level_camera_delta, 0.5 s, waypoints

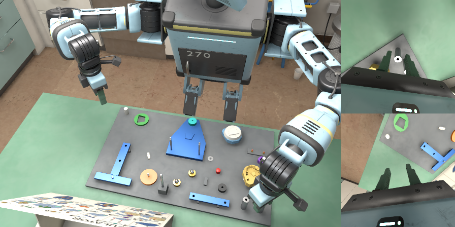R -280 759 715, 0 100 0, 52 0 -86, 43. L 233 880 367, 0 100 0, -86 0 -52, 36. Base. Camera 1843, -4 77 64, 100 5 0

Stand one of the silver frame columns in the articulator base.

R500500500 L500504500500500500477 B500500500
